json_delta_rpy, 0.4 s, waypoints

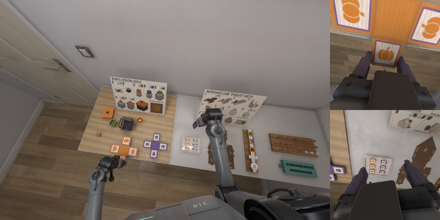R 359 -293 202, 0 0 -100, 0 -100 0, 94. L 242 317 37, 0 0 -100, -34 -94 0, 64. Base. Camera 215 -11 989, 35 -7 -93, -20 -98 0

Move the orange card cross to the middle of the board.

{"right": {"position": {"x": 0.0, "y": -0.1, "z": 0.4}}, "left": {"position": {"x": -0.5, "y": 1.0, "z": -22.8}, "rotation": {"roll": -0.2, "pitch": -0.2, "yaw": 0.0}, "grip": 0.62}}
